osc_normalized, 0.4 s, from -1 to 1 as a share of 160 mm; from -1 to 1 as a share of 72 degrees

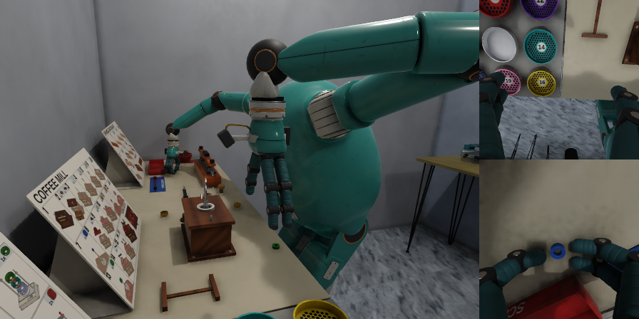R 416 -643 6, 3 5 -100, 47 88 6, 27, tips 0 -23 130, 12 22 131, -12 22 131. L 312 404 251, 0 0 -100, 0 -100 0, 126, tips 0 75 145, 12 -74 147, -12 -74 147. Base. Camera 486 840 442, -28 -93 -24, -96 28 2

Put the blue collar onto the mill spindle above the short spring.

[-0.005, -0.002, -0.035, 0.000, -0.003, 0.001, 0.68, 0.000, 0.031, 0.002, 0.000, -0.032, -0.002, 0.000, -0.031, -0.002, 0.000, 0.000, 0.000, 0.000, 0.000, 0.000, -1.00, 0.000, 0.000, 0.000, 0.000, 0.000, 0.000, 0.000, 0.000, 0.000, 0.000, 0.000, 0.000]
